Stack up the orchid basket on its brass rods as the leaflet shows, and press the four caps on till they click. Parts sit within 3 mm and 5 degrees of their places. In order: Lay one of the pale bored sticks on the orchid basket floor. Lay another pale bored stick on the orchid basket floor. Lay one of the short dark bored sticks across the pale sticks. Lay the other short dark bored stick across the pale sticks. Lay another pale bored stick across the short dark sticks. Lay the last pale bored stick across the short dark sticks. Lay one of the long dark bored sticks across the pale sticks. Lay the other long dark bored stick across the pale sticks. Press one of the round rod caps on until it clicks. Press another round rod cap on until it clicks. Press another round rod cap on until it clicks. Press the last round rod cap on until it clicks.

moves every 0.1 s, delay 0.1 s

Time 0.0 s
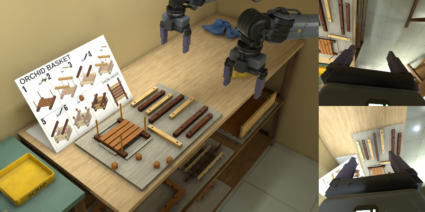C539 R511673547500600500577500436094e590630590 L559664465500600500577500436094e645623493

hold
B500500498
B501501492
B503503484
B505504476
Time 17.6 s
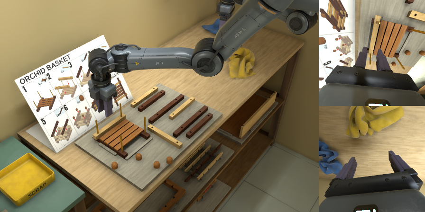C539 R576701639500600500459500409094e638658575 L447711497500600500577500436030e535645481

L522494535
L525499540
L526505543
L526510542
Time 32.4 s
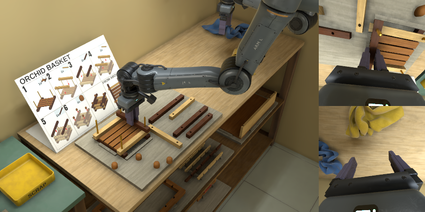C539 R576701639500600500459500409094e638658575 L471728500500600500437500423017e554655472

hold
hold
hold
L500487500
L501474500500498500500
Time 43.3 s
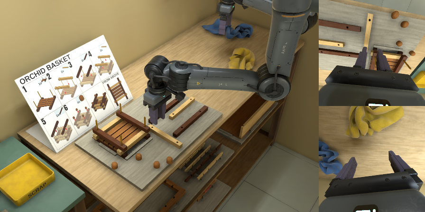C539 R576701639500600500459500409094e638658575 L496715487500600500435500424030e584659468

L509528502
L503521501
L501511501
hold
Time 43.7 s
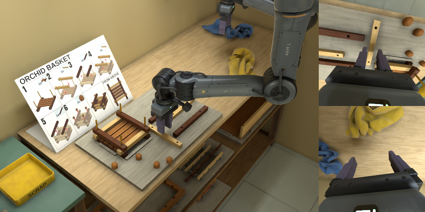C539 R576701639500600500459500409094e638658575 L501728488500600500434500424030e586658464

L500500499
hold
L500502500
L500509500500501500500
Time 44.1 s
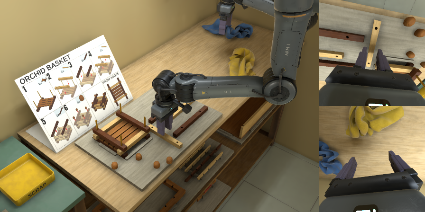C539 R576701639500600500459500409094e638658575 L501728488500600500434500424030e586658464

L500516500
L500518499
L500516500
L500509501
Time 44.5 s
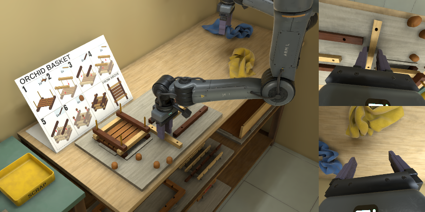C539 R576701639500600500459500409094e638658575 L501734488500600500434500425030e585658463

hold
hold
L500500499500500500470
hold
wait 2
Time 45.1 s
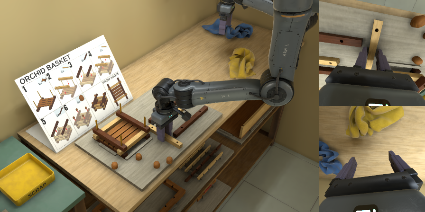C539 R576701639500600500459500409094e638658575 L501737488500600500434500425030e584658462

hold
hold
hold
hold
L500485500
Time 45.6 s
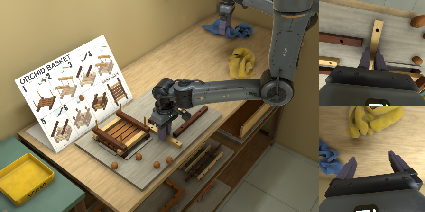C539 R576701639500600500459500409094e638658575 L501737488500600500434500425017e584658462

L500471500500499500500
L500466500500495500500
L500467500500491500500
L500470500500486500500
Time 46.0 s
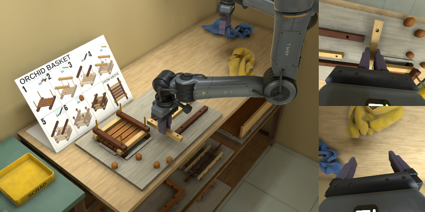C539 R576701639500600500459500409094e638658575 L501726488500600500436500423017e587658464

L500474500500483500500
L500476500500481499500
L500477501500481499500
L499478501500481500500
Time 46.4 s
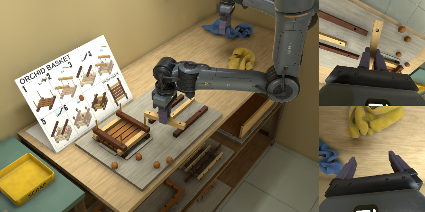C539 R576701639500600500459500409094e638658575 L501714488500600500457500410017e589658467

L499479500499481500500e499500500
L497480498499481500500
L493481498500481500500
L488486496500481500500
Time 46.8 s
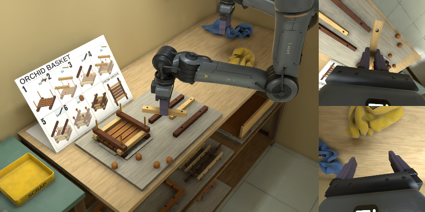C539 R576701639500600500459500409094e638658575 L501705488500600500485500401017e588658467

L484492494500481500500
L482497493500482500500
L481499493500482500500
L481501493500481500500
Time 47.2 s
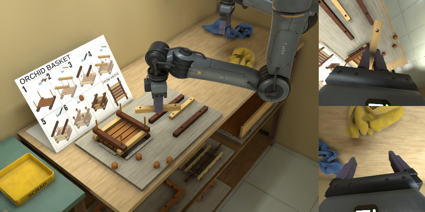C539 R576701639500600500459500409094e638658575 L494701486500600500514500401017e582659467

L480501492500481500500
L480502492500481501500
L480503493500481501500
L479504492500481500500
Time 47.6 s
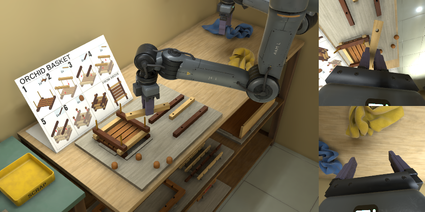C539 R576701639500600500459500409094e638658575 L485701482500600500543500410017e574658467

L479506492500482500500
L480510493500482500500
L483513494500483500500
L489513496499487501500
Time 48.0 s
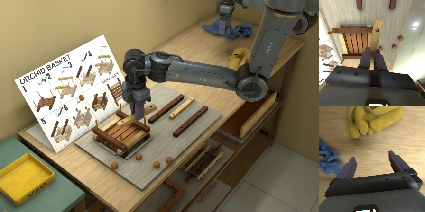C539 R576701639500600500459500409094e638658575 L476704479500600500567500425017e565658467

L495511498499491501500
L499506499
L500502500500499500500
hold
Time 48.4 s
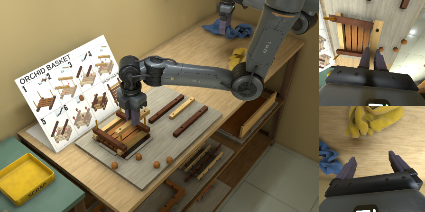C539 R576701639500600500459500409094e638658575 L473709478500600499577500436017e563657467

hold
L500503500501500500500
L500507500
L500510501501500500500
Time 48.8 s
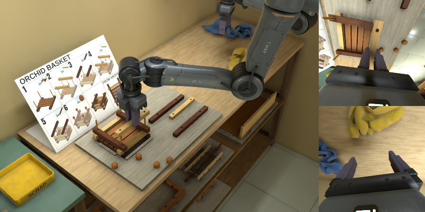C539 R576701639500600500459500409094e638658575 L473710478500600500577500436017e563657468

L500511500
L500517500
L500523500
L500523500
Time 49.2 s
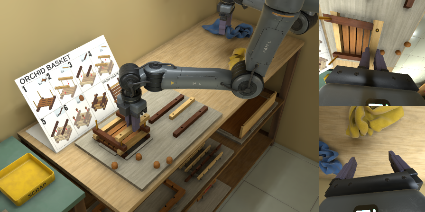C539 R576701639500600500459500409094e638658575 L473717478500600501577500436017e563657469

L500518500500500500513
L500509500
L500502500
hold
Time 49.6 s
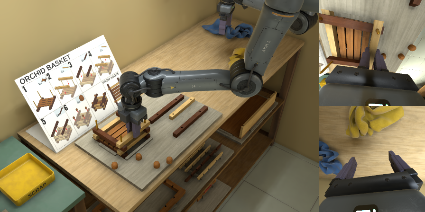C539 R576701639500600500459500409094e638658575 L473723478500600501577500436020e562657471

hold
hold
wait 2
L500487500
L501474501
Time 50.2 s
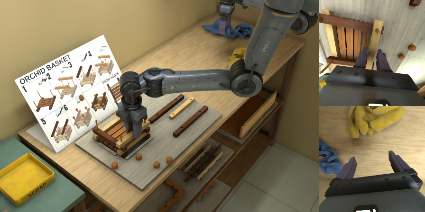C539 R576701639500600500459500409094e638658575 L473722478500600501577500436030e562657471

L506470507
L513473515
L523480526
L530489534
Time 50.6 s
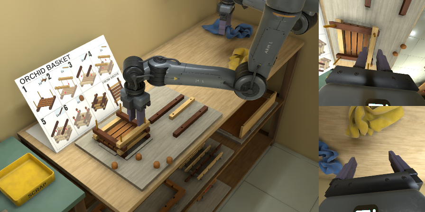C539 R576701639500600500459500409094e638658575 L477710483500600501577501436030e565658468

L534497538
L534502538
L533506538500499500500
L533509538
